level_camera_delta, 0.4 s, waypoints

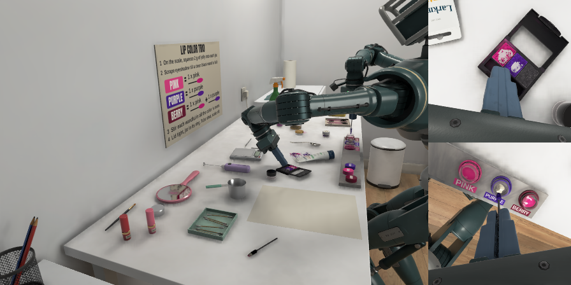R 559 321 1192, 5 100 1, -26 0 96, 2. L 234 434 1006, 53 82 -21, -36 0 -93, 0. Base. Camera 458, -2 32 95, 100 5 0

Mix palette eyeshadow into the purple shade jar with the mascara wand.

R503521505499499503498 L500507499501501501500 B500500500
